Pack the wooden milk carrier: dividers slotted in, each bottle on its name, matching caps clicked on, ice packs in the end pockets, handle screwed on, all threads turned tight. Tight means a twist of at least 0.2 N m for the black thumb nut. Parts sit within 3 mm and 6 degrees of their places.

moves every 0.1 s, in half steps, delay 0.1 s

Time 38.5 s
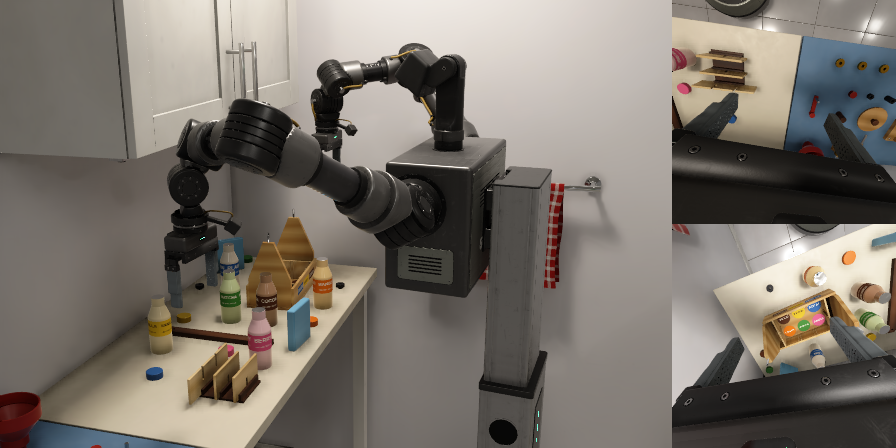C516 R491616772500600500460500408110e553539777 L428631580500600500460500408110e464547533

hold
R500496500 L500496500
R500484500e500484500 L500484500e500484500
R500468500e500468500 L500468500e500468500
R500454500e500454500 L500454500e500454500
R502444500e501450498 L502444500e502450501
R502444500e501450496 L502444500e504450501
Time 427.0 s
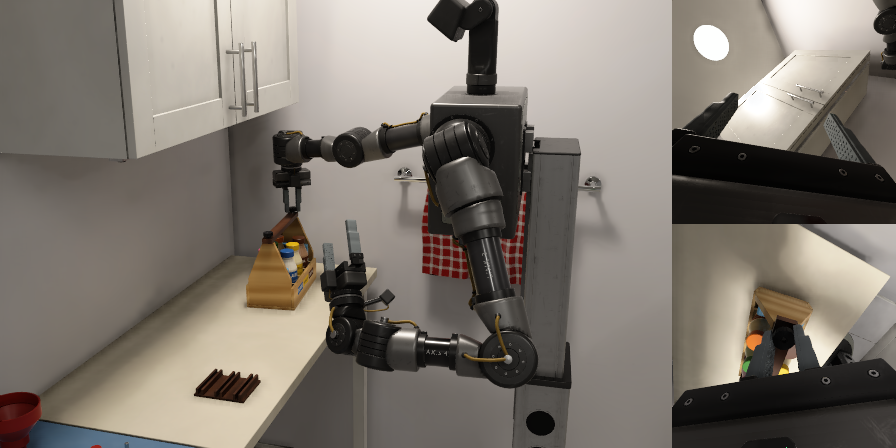C516 R463651809500600500595500532025e510592760 L497609610491423564461562569110e571648544

hold
R501496498500500500511
hold
hold
hold
R500502502500492500500
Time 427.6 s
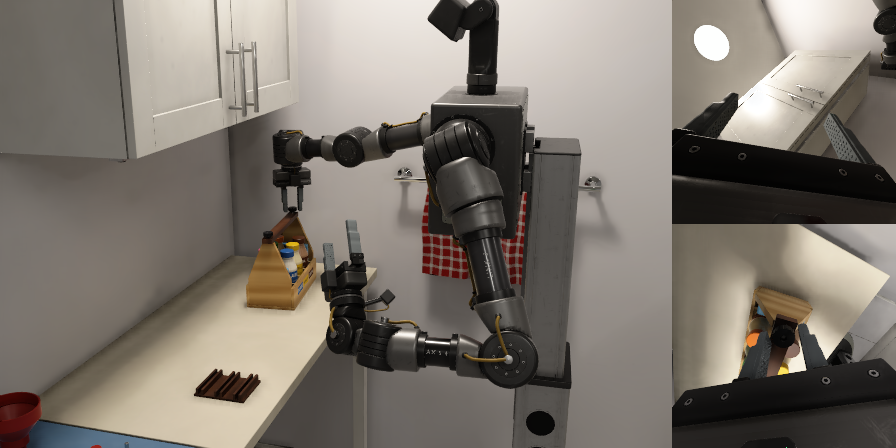C516 R463651808500600500595500532036e510592760 L497609610491423564461562569110e571648544

R500502502500456500500
R500500500500416500500
R500498500500392500500
R500500500500386500500
R502502500500388500500
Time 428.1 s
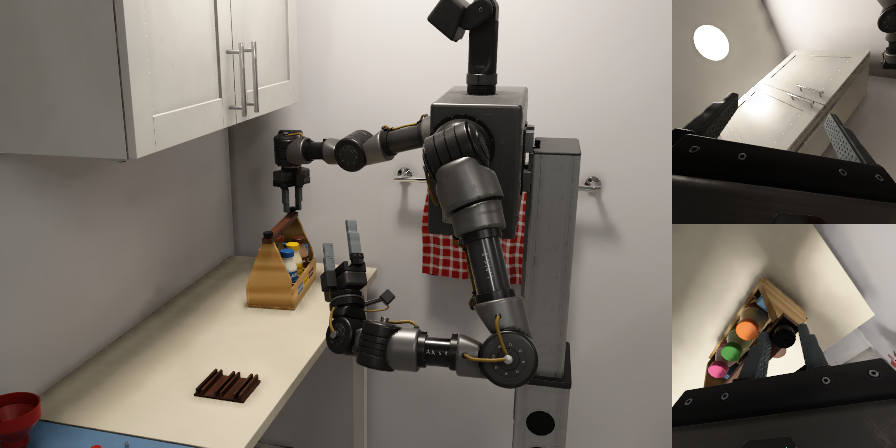C516 R463651808500600500576500564036e512595760 L497609610491423564461562569110e571648544

R500502500500386500500
R500500500500386500500
R500498502500386500500
R502500500498386500500
R500500500498388500500
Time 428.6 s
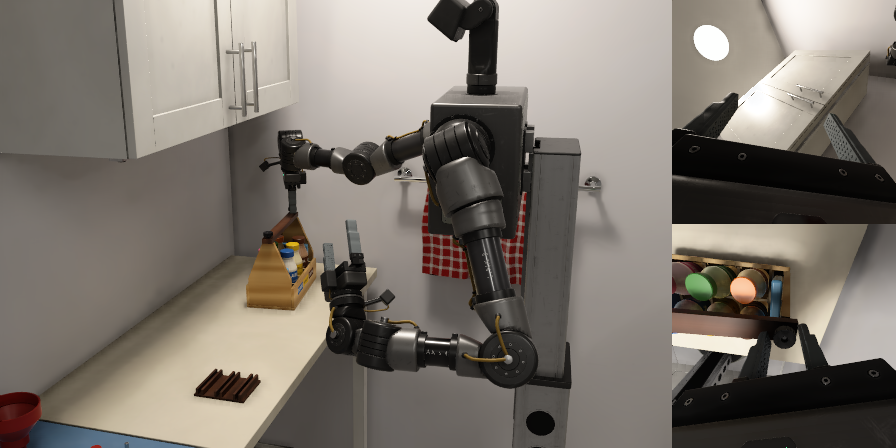C516 R463651808500600500479500598036e517605762 L497609610491423564461562569110e571648544

R500500500500386500500
R500500500500388500500
R500500500500388500500
R500500500498386500500
R500500500498386500500
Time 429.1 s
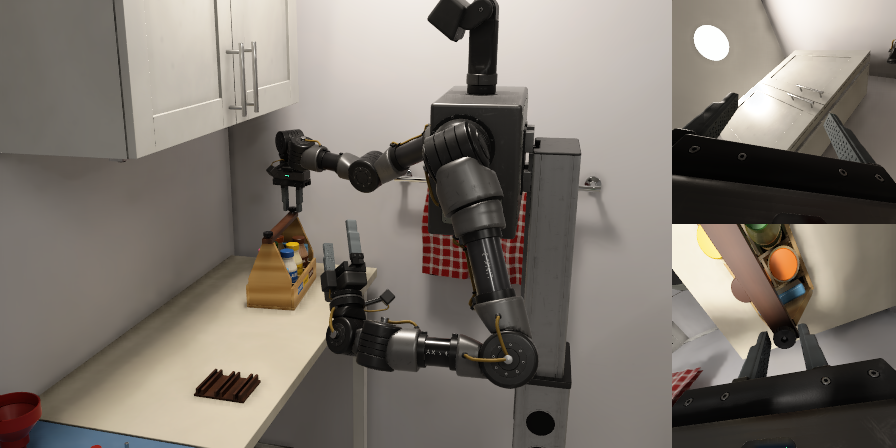C516 R463651808501600500407500537036e521611763 L497609610491423564461562569110e571648544

R500500500498394500500
R500500500500432502500
R500500500500472502500
hold
R500500498500502500464
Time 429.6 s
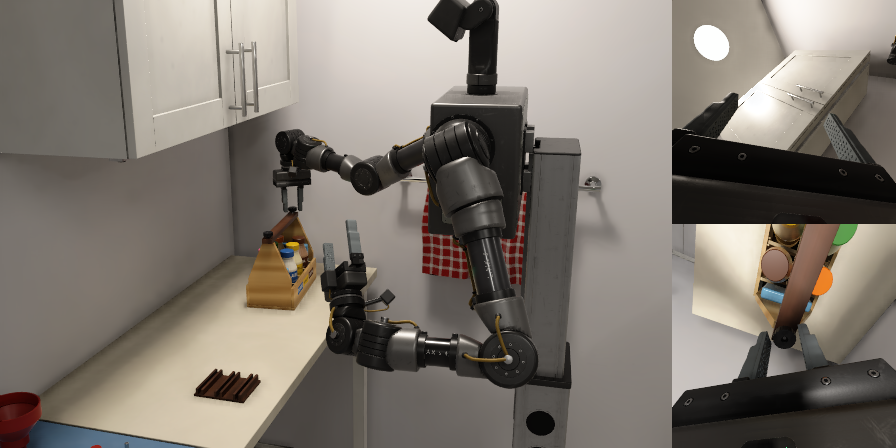C516 R463651809500600500405500468036e523613762 L497609610491423564461562569110e571648544

R500500498500502500500
hold
hold
R500500500500508500500
R500500500500546500500
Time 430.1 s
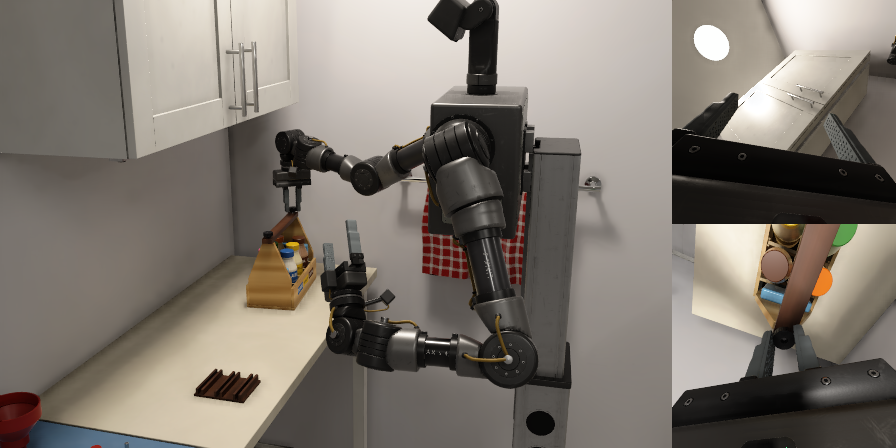C516 R463651808500600500405500468025e523613762 L497609610491423564461562569110e571648544

R500500500500590500500
R500500500500616500500
R500500500500622500500
R502500500500620500500
R502498500500620500500
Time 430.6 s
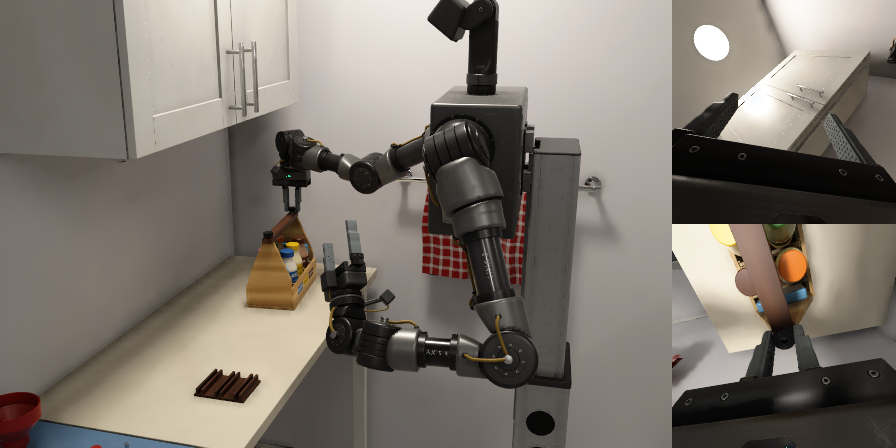C516 R463651808500600500408500538025e521611762 L497609610491423564461562569110e571648544

R502498500500620500500
R502498500500620500500
R502498500500622500500e481470496
R502498500500622500500
R502498500500622500500
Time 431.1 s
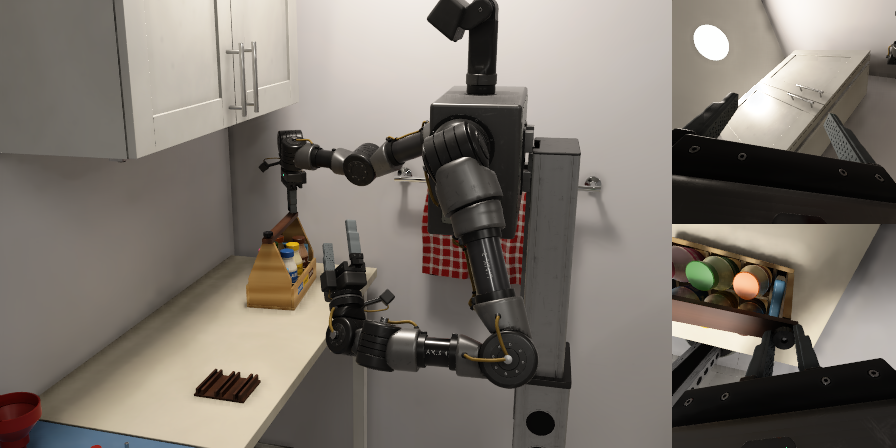C516 R462651809500600500476500597025e517604762 L497609610491423564461562569110e571648544

R502498500500620500500
R501498498500622500500
R501498498500622500500
R501498498500620500500e485466497
R501498498500614500500
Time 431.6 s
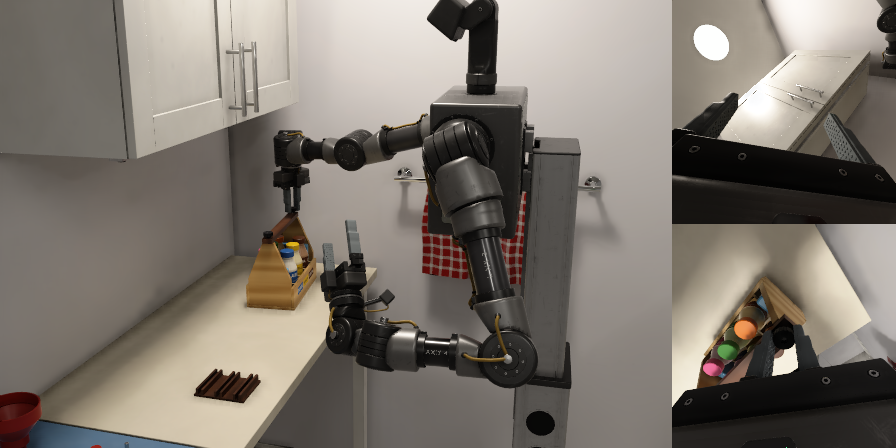C516 R463651809500600500573500569025e511593760 L497609610491423564461562569110e571648544

R501498498500576500500
hold
hold
hold
R501498498500498500511
hold
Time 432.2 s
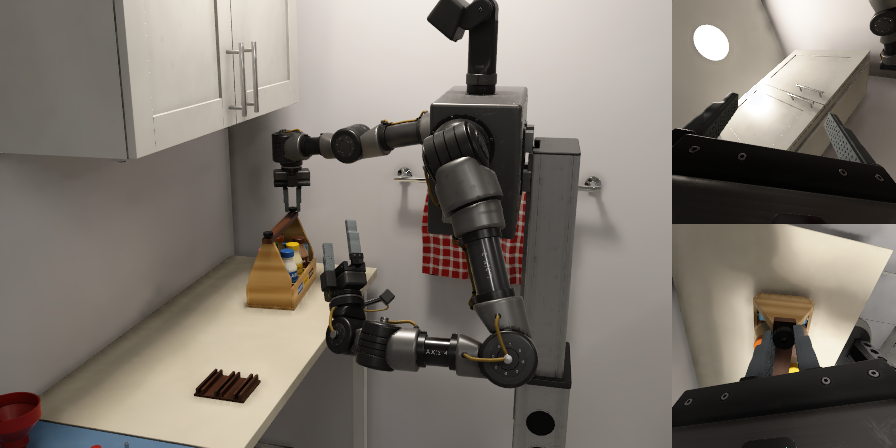C516 R463651809500600500599500511025e509589759 L497609610491423564461562569110e571648544

hold
hold
hold
hold
R498502500498492500500
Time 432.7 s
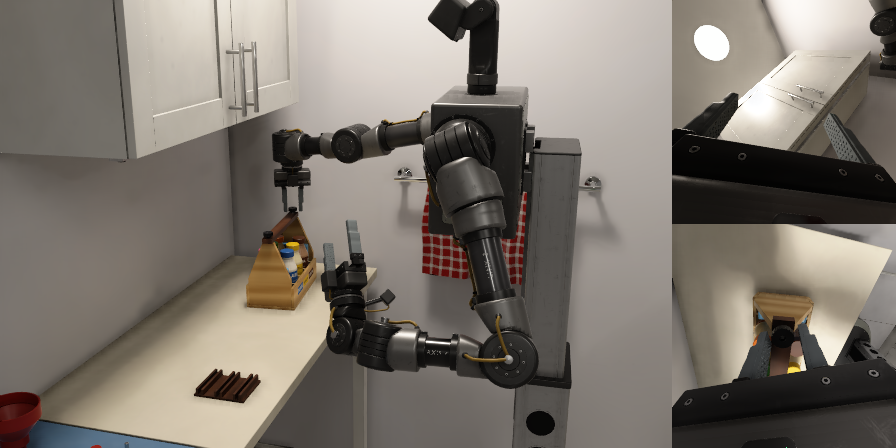C516 R463651808500600501599500511036e509589759 L497609610491423564461562569110e571648544

R498504500498478500500
R500504500500450500500
R502502500502418500500
R500500500500396500500e513532503
R500500500500390500500
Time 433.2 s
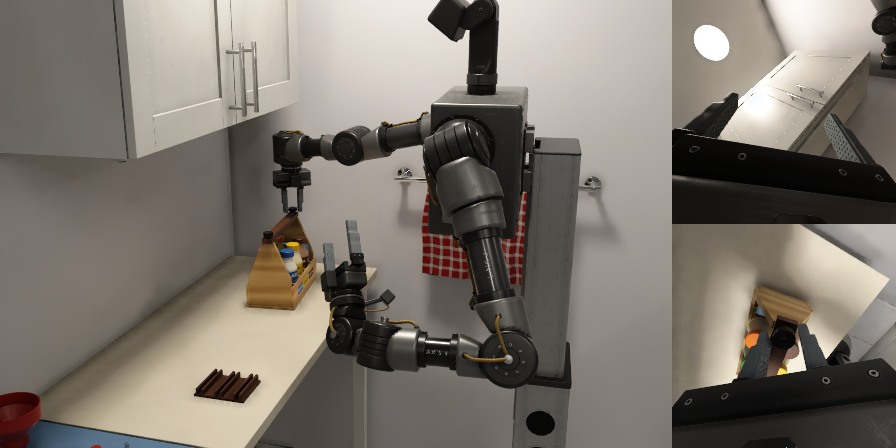C516 R463652808500600500594500534036e510591759 L497609610491423564461562569110e571648544

R500500500500386500500
R502500500500388500500
R502500500498388500500e527544510
R500500500498388500500
R500500502500388500500
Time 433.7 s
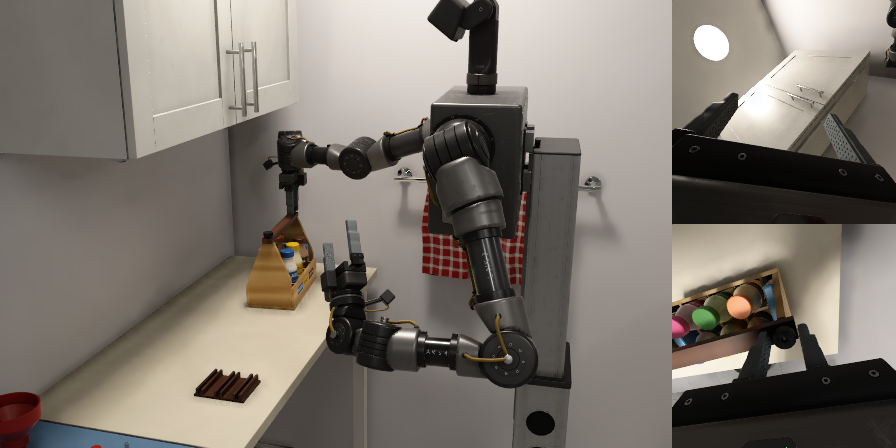C516 R463651808500600500526499596036e515601761 L497609610491423564461562569110e571648544

R500500500500388500500
R500500500500390500500
R500500500498388500500
R500500500498390500500
R500500500498388500500
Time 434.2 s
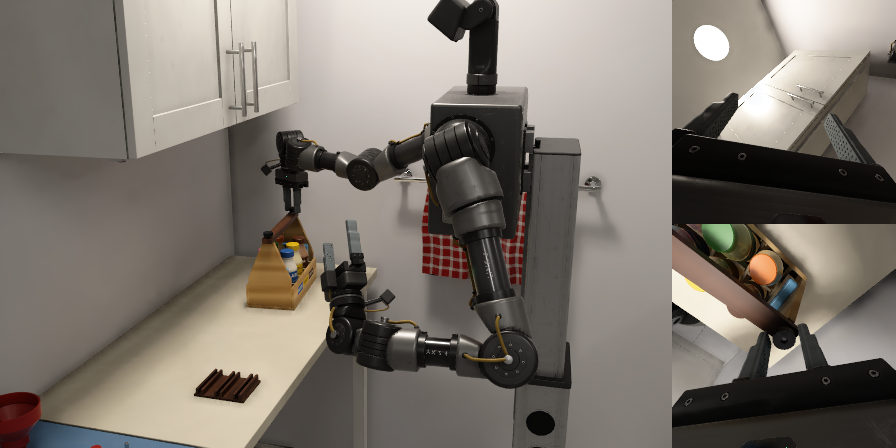C516 R463652808501600500435500576036e520609763 L497609610491423564461562569110e571648544

R500500500500388502500
R500500500500388502500
R502500500500412500500
R500500500500454500500
hold
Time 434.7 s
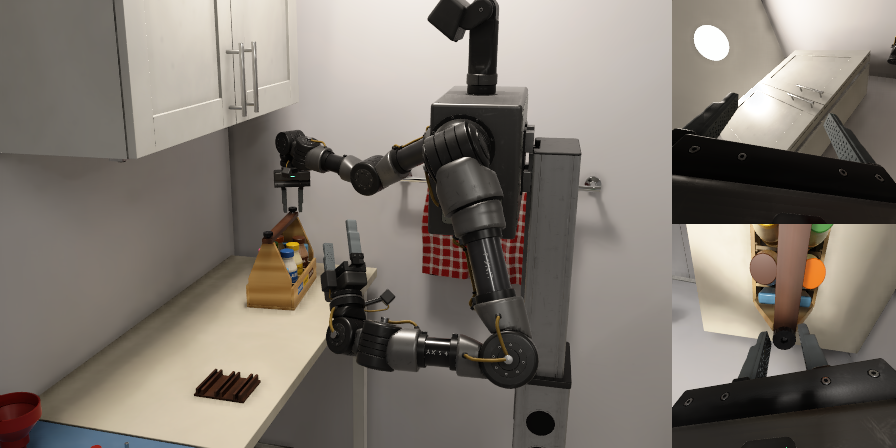C516 R463652809500600500401500484036e523613762 L497609610491423564461562569110e571648544

hold
R500500498500500500464
hold
hold
hold
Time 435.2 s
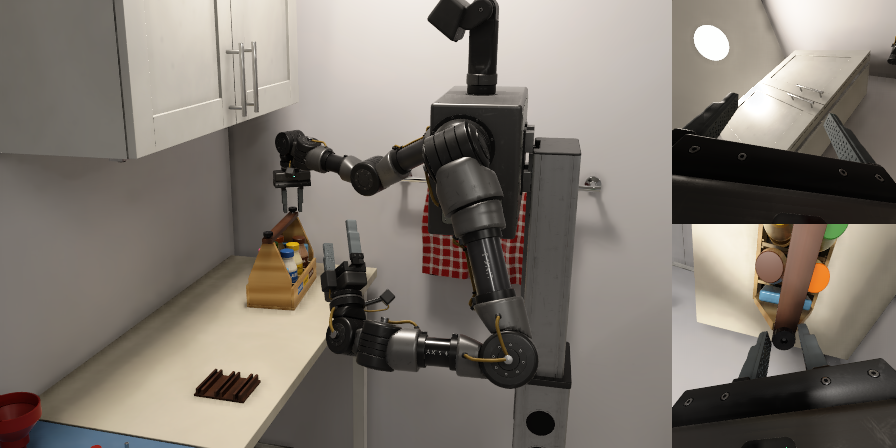C516 R463652808500600500402500478029e523613762 L497609610491423564461562569110e571648544

hold
hold
R500500500498526500500
R500500500498568500500
R500500500500604500500
R500500500500614500500
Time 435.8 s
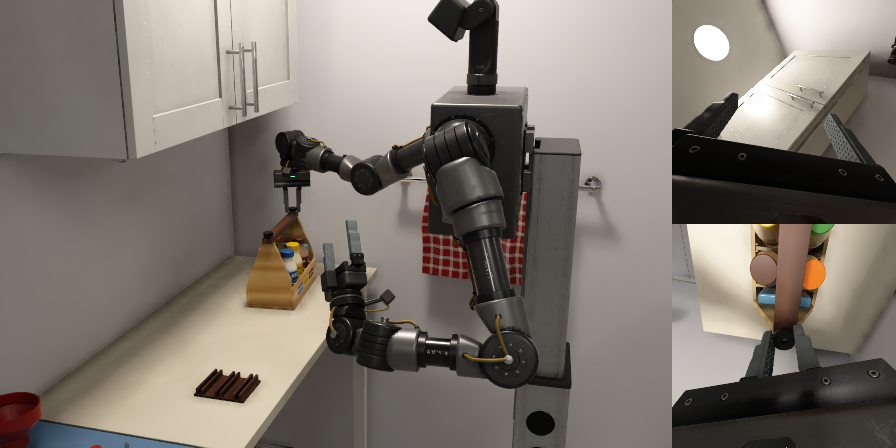C516 R463652808500600500400500498025e522613762 L497609610491423564461562569110e571648544

R500498500500618500500
R500498500500618500500
R500498500500616500500
R502498500500616500500
R502498500500616500500
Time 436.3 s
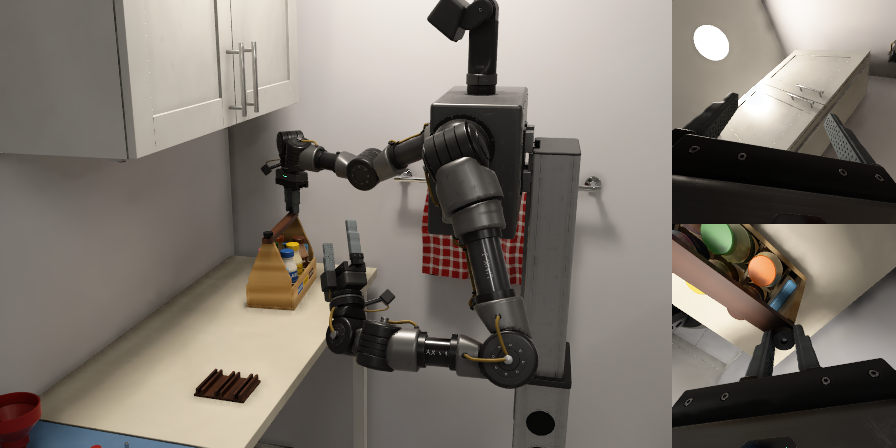C516 R463652808500600500445500584025e519608762 L497609610491423564461562569110e571648544

R502498500500616500500
R502498500500616500500e475462491
R502498500500616500500
R502498500500618500500
R501498498500614500500
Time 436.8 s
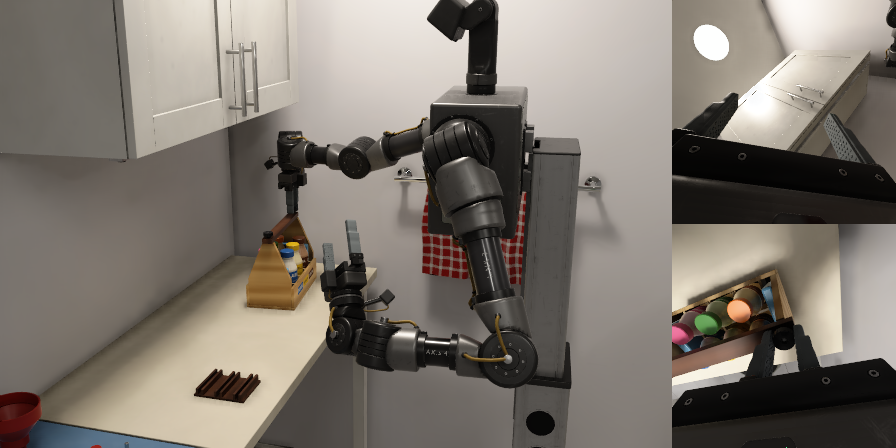C516 R463652809500600500533500595025e513599761 L497609610491423564461562569110e571648544

R501498498500618500500e483462496
R501498498500618500500
R501498498498594500500
R501498498498550500500
hold
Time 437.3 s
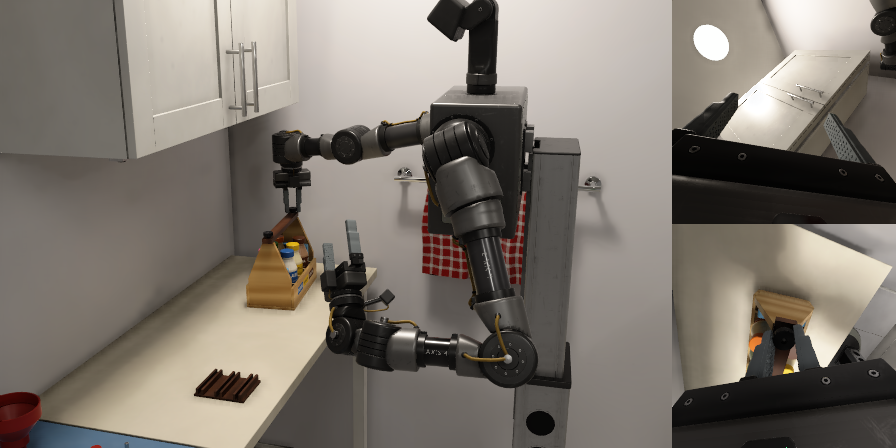C516 R463652809500600501597500523025e509590759 L497609610491423564461562569110e571648544

hold
hold
R500498498500498500511
hold
hold
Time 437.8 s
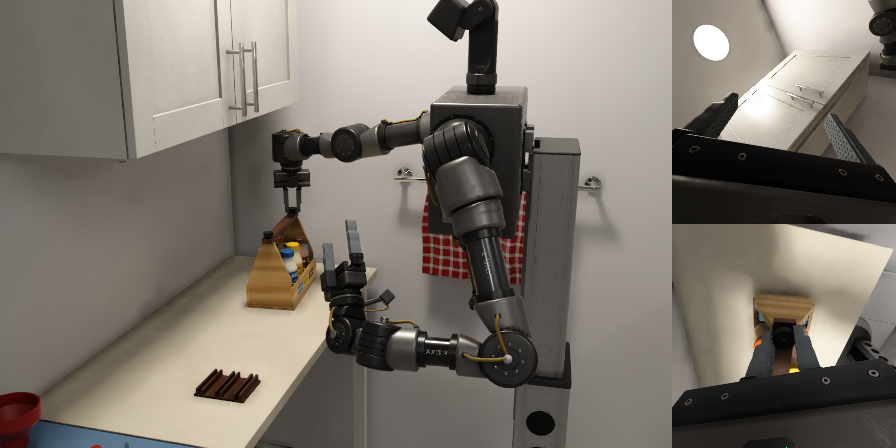C516 R463652809500600500600500510025e509589759 L497609610491423564461562569110e571648544

hold
R500500500498474500500
R500500500498430500500e507518503
R500500502500394500500
R500500500500380500500e515538503
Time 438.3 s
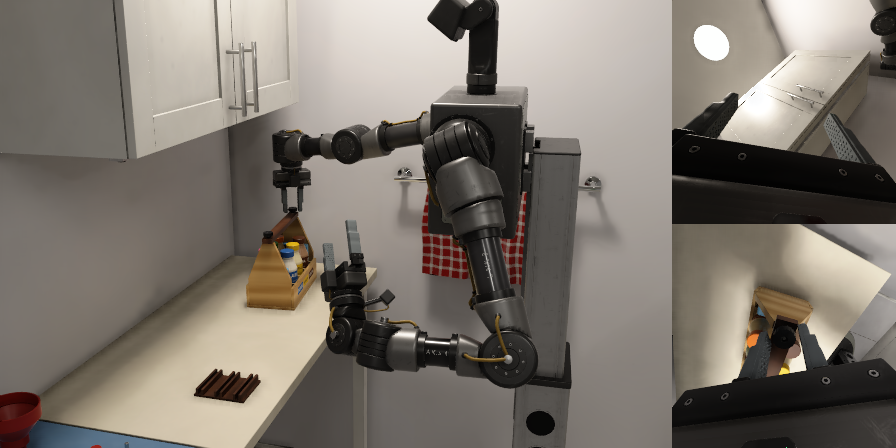C516 R463652808500600500592500540036e509590760 L497609610491423564461562569110e571648544

R500500500500380500500
R502502500500380500500
R502500500500380500500e529550510
R500500500500378500500
R500500500500378500500
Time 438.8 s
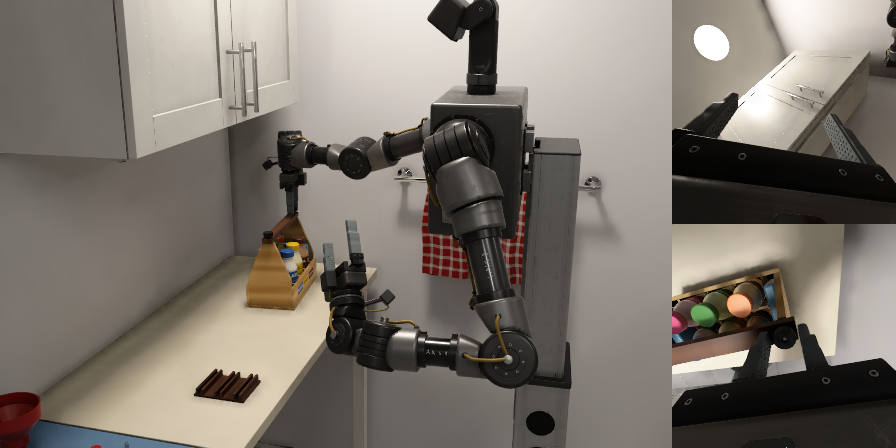C516 R463651808500600500522500598036e514600761 L497609610491423564461562569110e571648544

R500500502498378500500
R500500500498380500500
R500500500499378502500
R502502500499380502500
R500500500500380500500
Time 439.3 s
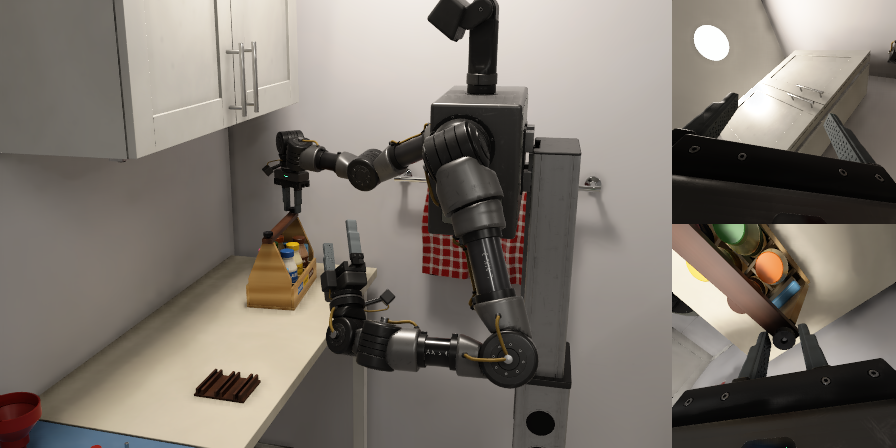C516 R463652808500600500419500559036e520609762 L497609610491423564461562569110e571648544

R500500500500382500500
R500500500500380500500
R500500500500404500500
R500500498500448500500
hold
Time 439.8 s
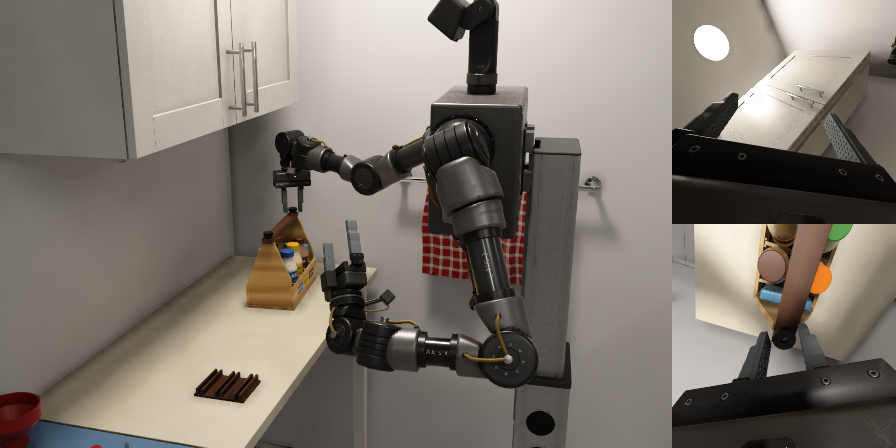C516 R463652809500600500405500470036e523613762 L497609610491423564461562569110e571648544

R500500500
R500498500500502500464
hold
hold
R500500500
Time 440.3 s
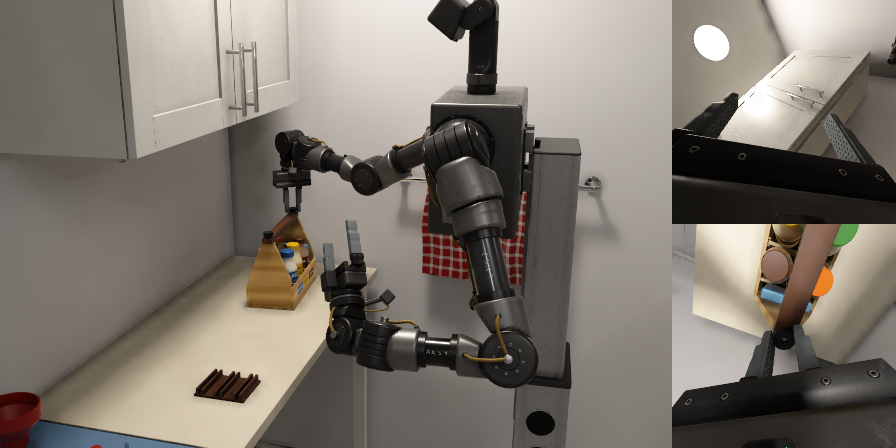C516 R463652808500600500405500469025e523613762 L497609610491423564461562569110e571648544

R500500500500524500500
R500500500500570500500
R500500500500606500500
R500500500500620500500
R500500500500622500500
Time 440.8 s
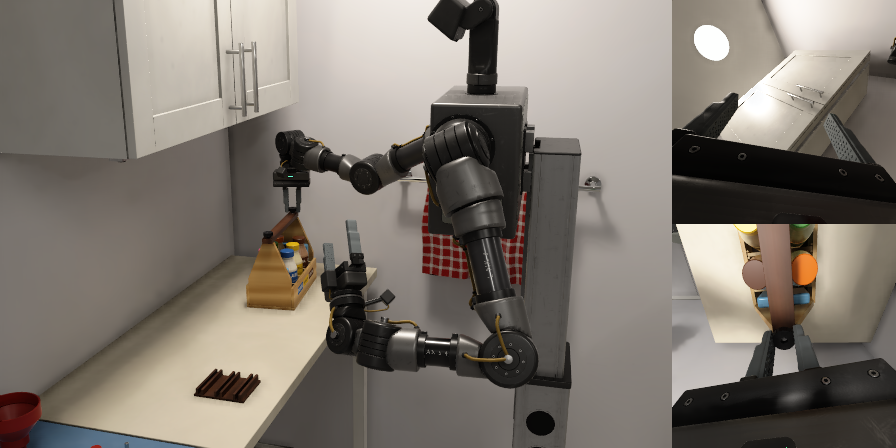C516 R463652808500600500402500518024e522612762 L497609610491423564461562569110e571648544

R500500500500620500500
R500500500500620500500
R500500500500620500500
R500500500500620500500
R502500500500620500500
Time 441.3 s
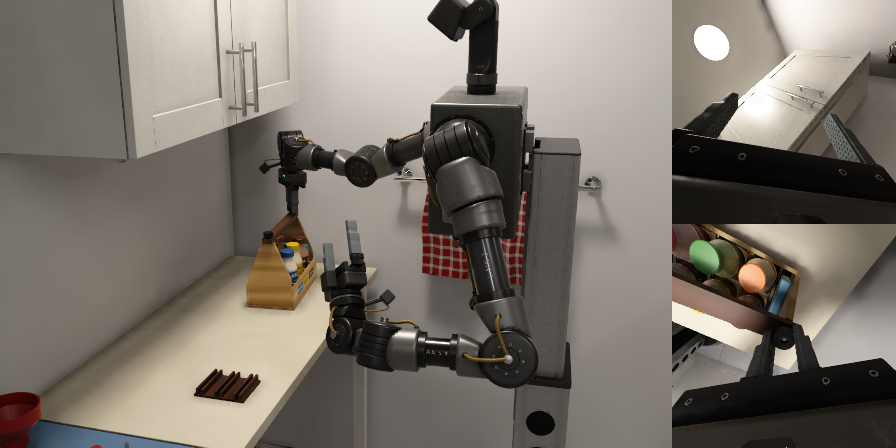C516 R463652808500600500467500594024e518606762 L497609610491423564461562569110e571648544

R502500500500622500500e475462491
R502500500500620500500
R502500500500622500500
R501500498500620500500
R501500498500620500500e483464496
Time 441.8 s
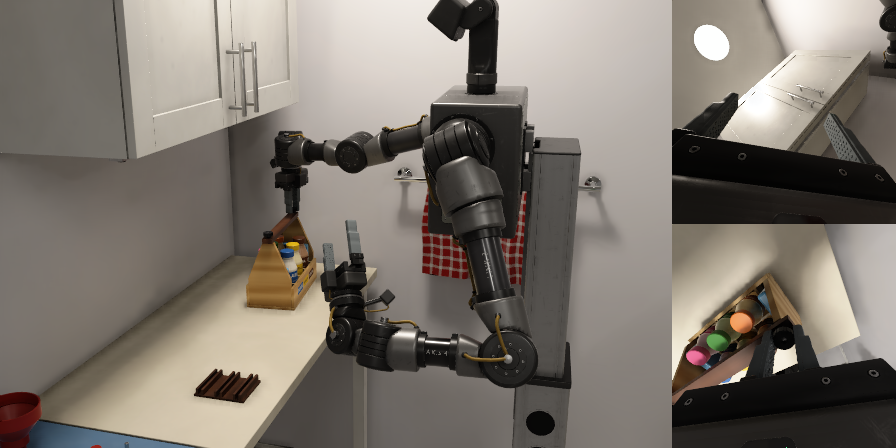C516 R463652809500600501566500576024e512596760 L497609610491423564461562569110e571648544

R501500498498620500500
R501500498498594500500
R500500498498550500500
hold
hold
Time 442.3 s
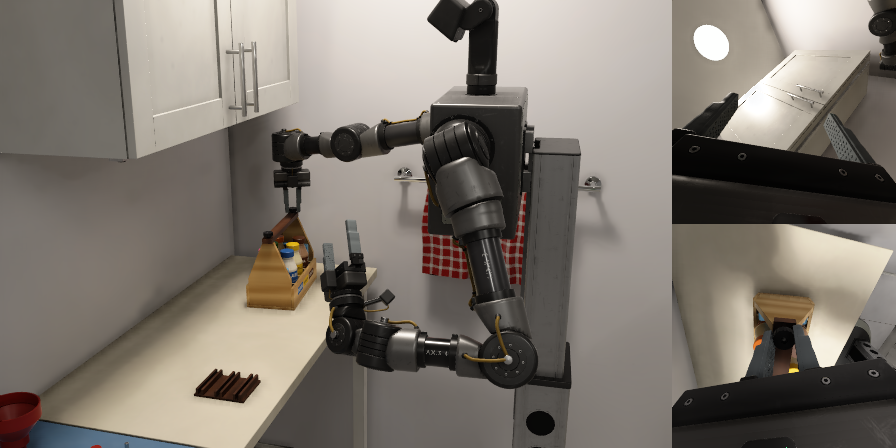C516 R463652809500600500599500510024e509589759 L497609610491423564461562569110e571648544

hold
R500500498500498500512
hold
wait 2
R500498500498492500500
R500498500500454500500
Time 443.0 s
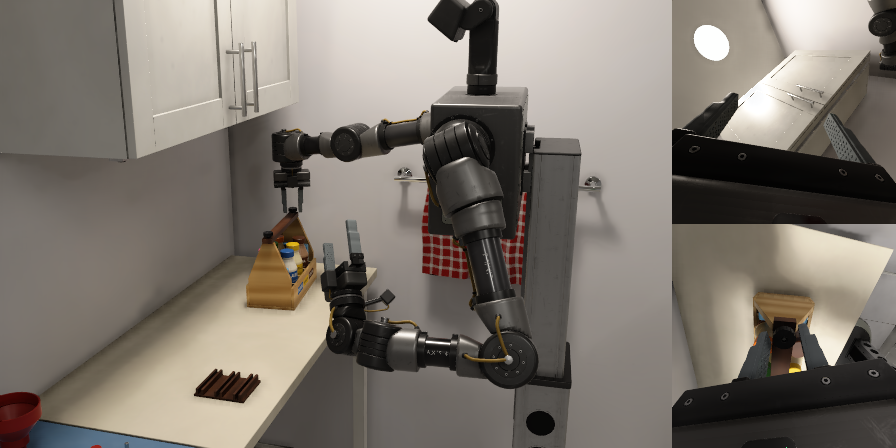C516 R463652808500600500599500511036e509589759 L497609610491423564461562569110e571648544

R500498502500412500500e509524502
R502500500500388500500
R502502500500384500500
R500500500500382500500e520542506
R500500500500382500500
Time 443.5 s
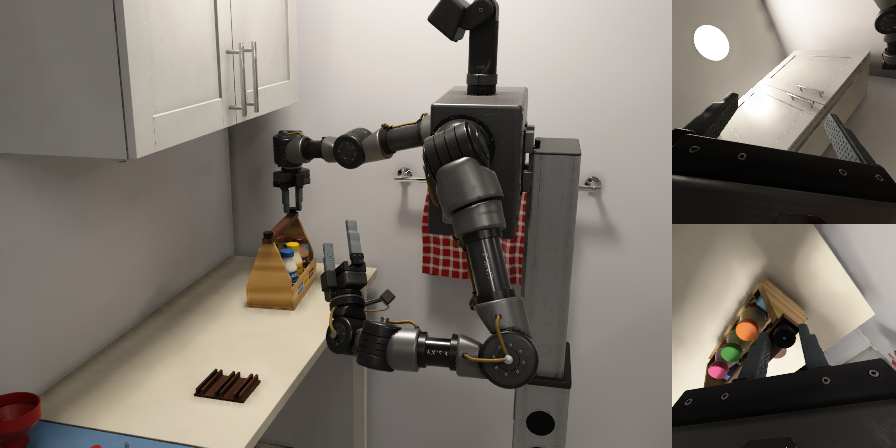C516 R463652808500600500570500572036e511594760 L497609610491423564461562569110e571648544

R502500501500382500500
R500502500498382500500
R500500500498382500500
R500500500500382500500
R502500500500384500500
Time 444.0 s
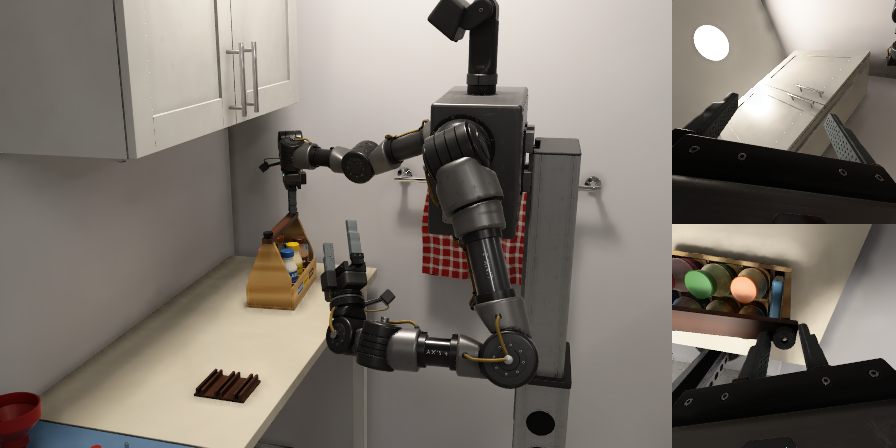C516 R463652808500600500475500597036e517604762 L497609610491423564461562569110e571648544

R500500500500382500500
R500500500498384500500
R500500500499384502500
R500500500498384500500
R500500500500390500500
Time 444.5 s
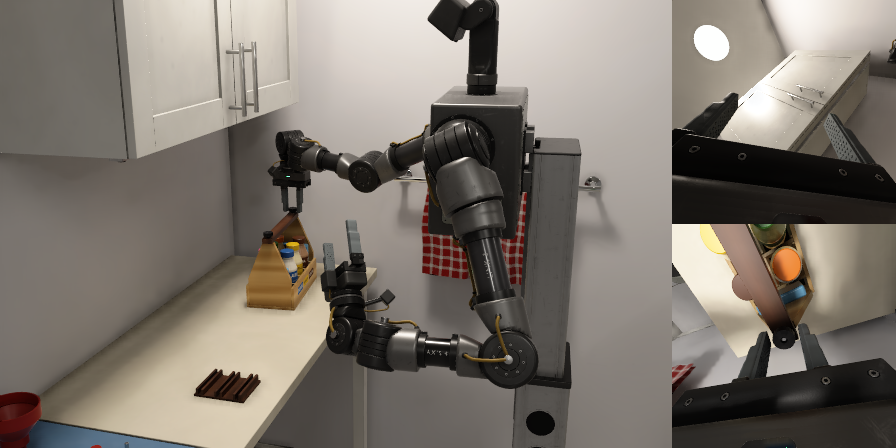C516 R463651808501600500408500540036e521611762 L497609610491423564461562569110e571648544

R500500500500428500500
R500502500500470500500
hold
R500500500500500500464
hold
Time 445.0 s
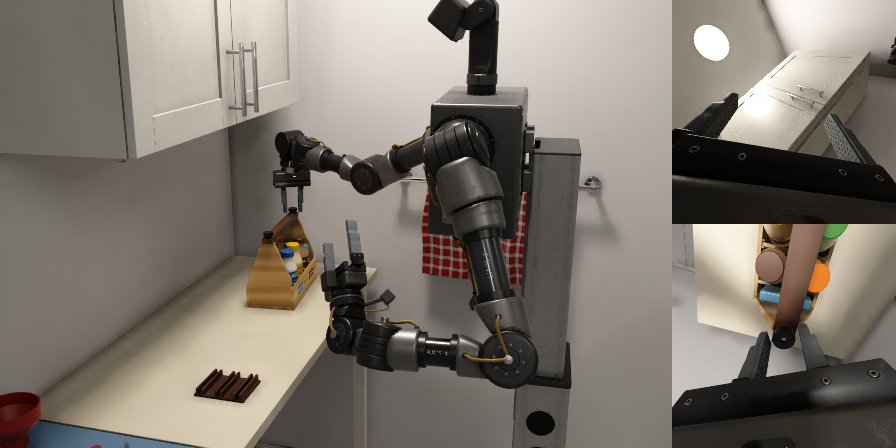C516 R463652809500600500402500478036e522612762 L497609610491423564461562569110e571648544

hold
hold
hold
hold
R500498500500508500500
R500498500500546500500
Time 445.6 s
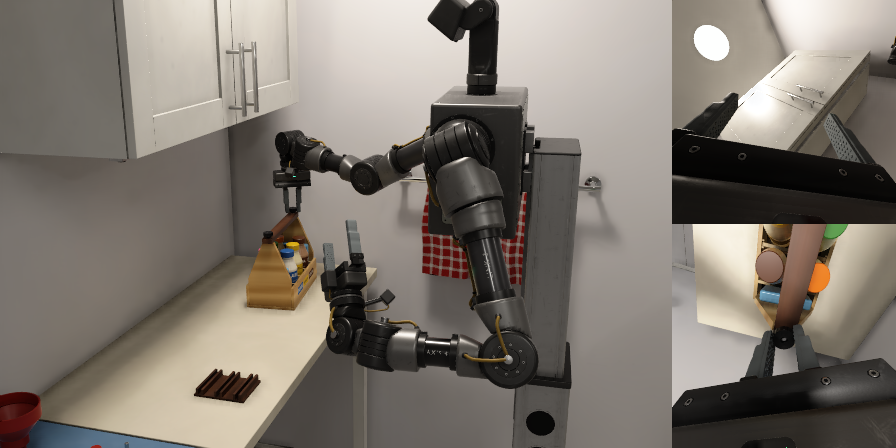C516 R463652809500600500402500479025e522613762 L497609610491423564461562569110e571648544

R500498500500588500500
R500498500500612500500
R500498500500616500500
R500498500500616500500
R500498500500616500500
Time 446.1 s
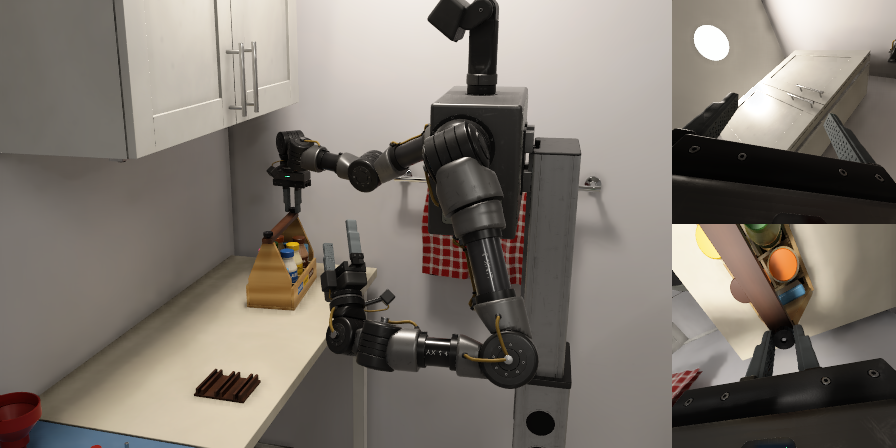C516 R463652809500600500411500546025e521610763 L497609610491423564461562569110e571648544

R500498500502616500500
R500498500500618500500
R500498500500616500500e478468493
R500498500500616500500
R500498500500618500500
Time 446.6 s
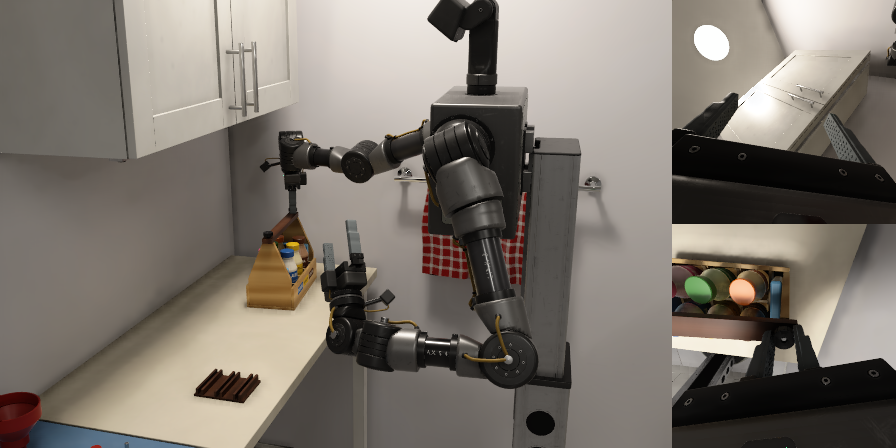C516 R463652809500600500492500600024e516603762 L497609610491423564461562569110e571648544

R500498500500616500500
R500498500500618500500
R500498500500616500500e482462494
R500498500500618498500
R500498500500612498500
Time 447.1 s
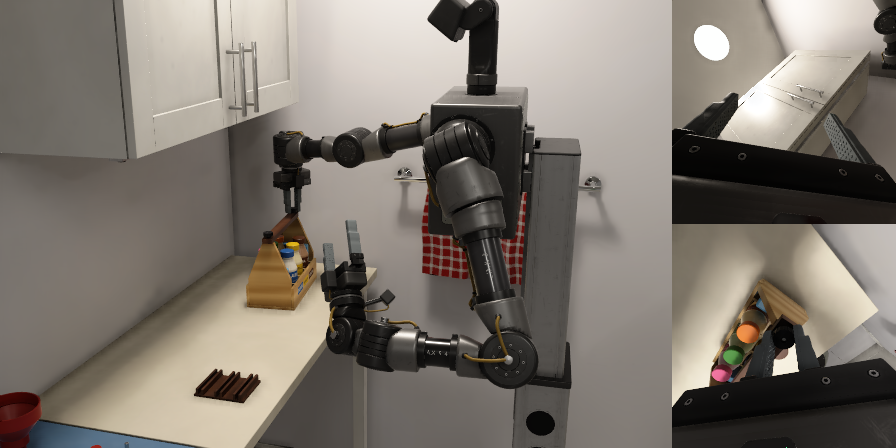C516 R463652809500600500586500551024e510592760 L497609610491423564461562569110e571648544

R500498500500574500500
hold
hold
hold
R500498500500500500512
hold
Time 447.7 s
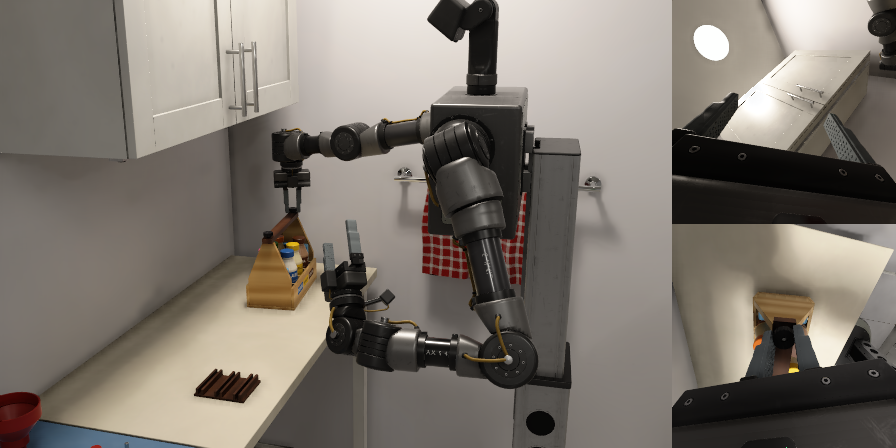C516 R463652809500600500599500511024e509588759 L497609610491423564461562569110e571648544

hold
hold
R500500500500492500500
R500500500500456500500e503514497
R500500500500416500500
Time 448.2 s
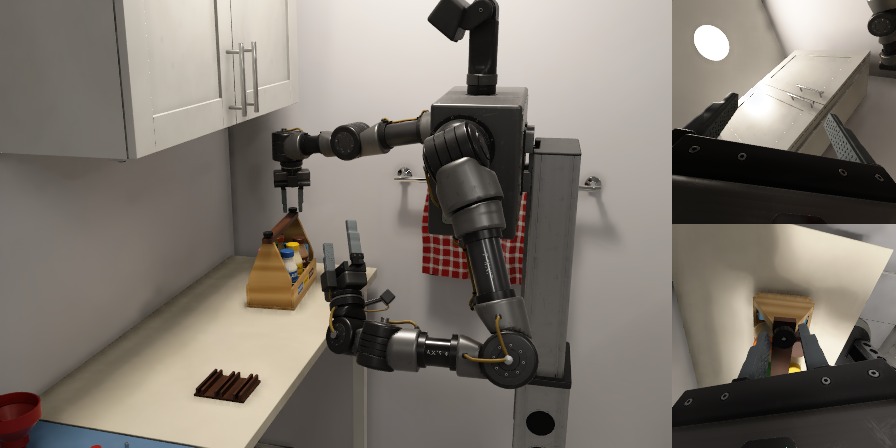C516 R463652809500600500599500512036e509588760 L497609610491423564461562569110e571648544

R502500500500392500500e511530502
R502500500500386500500
R500500500500386500500e518540506
R500500500500386500500
R500502500500386500500
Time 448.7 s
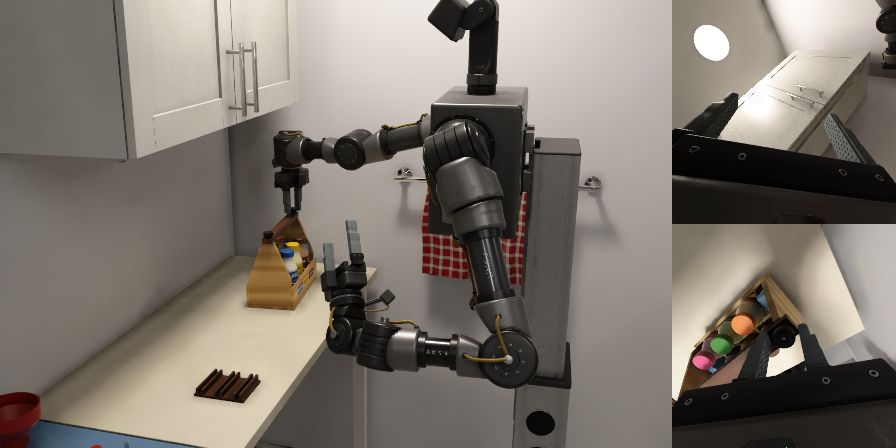C516 R463651808500600500556500583036e511595760 L497609610491423564461562569110e571648544

R500500500498388500500
R500500500498386500500
R502500500500386500500
R502502500500386500500
R500500500500388500500
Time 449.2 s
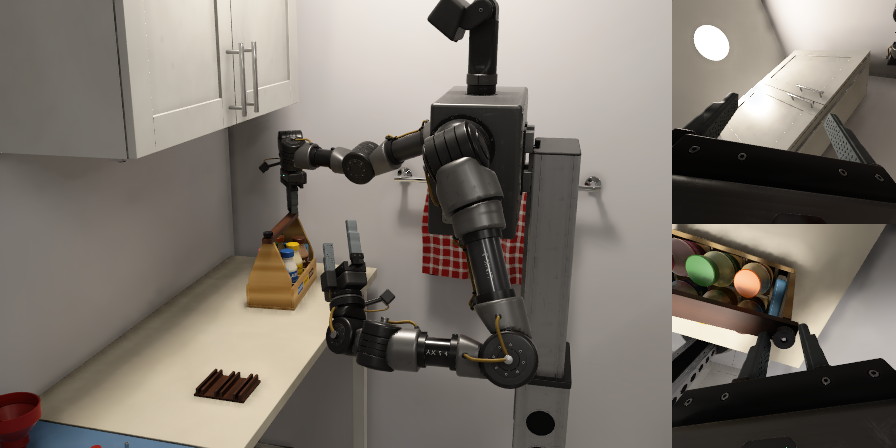C516 R463651808500600500462500592036e517605762 L497609610491423564461562569110e571648544

R500500500498388500500
R500500500498388500500
R500500500498388500500
R500500500500394502500
R500500500500432502500
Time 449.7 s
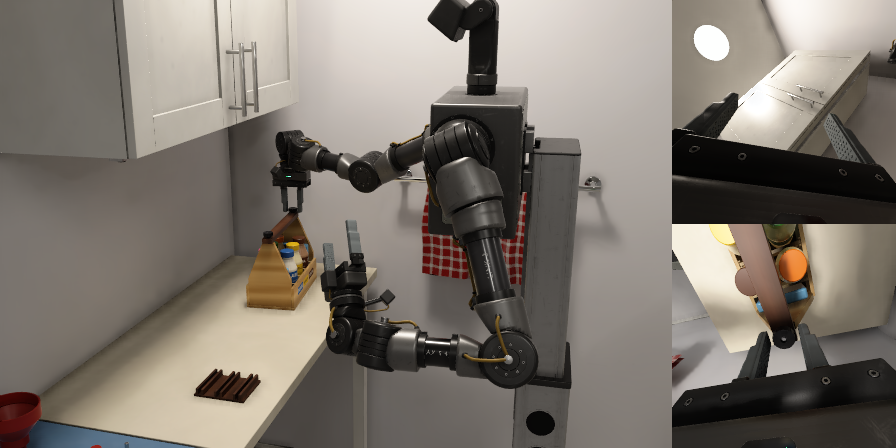C516 R463652808501600500402501519036e521611763 L497609610491423564461562569110e571648544

R500500500500472500500
hold
R500500498500500500464
hold
R500500500
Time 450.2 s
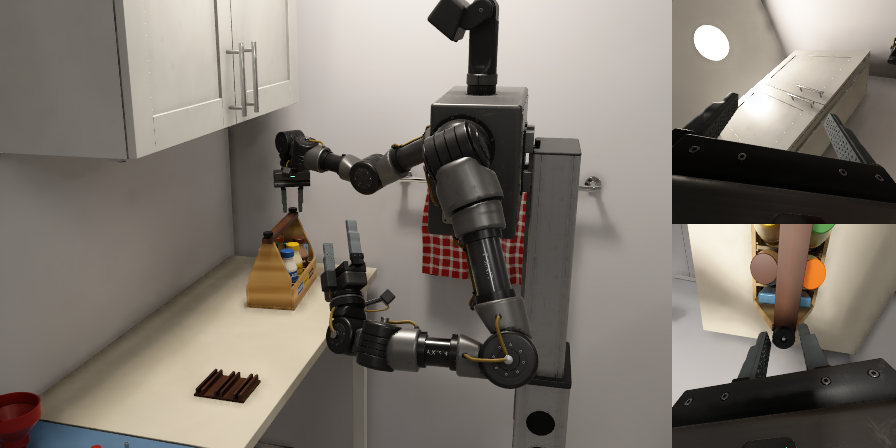C516 R463652808500600500401500488036e522612762 L497609610491423564461562569110e571648544

hold
R500498500500508500500
R500498500500544500500
R500498500500584500500
R500498500500608500500
